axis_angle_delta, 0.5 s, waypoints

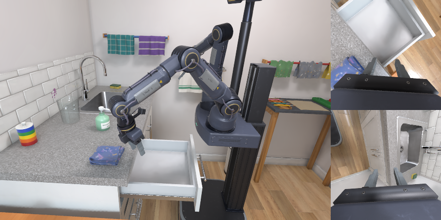R 312 -329 1144, 58 1 -82, 82 1 58, 45. L 468 421 983, -24 -19 -95, -73 68 5, 53. Base. Camera 327 1079 1451, 4 -92 -39, -100 -6 3

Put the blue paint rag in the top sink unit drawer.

right position: 0.0 -0.1 0.0; rotation: 0.91 -0.34 0.25 0.1
left position: 12.5 -5.9 3.7; rotation: 0.37 -0.21 -0.91 45.8
base: 0.0 0.0 0.0
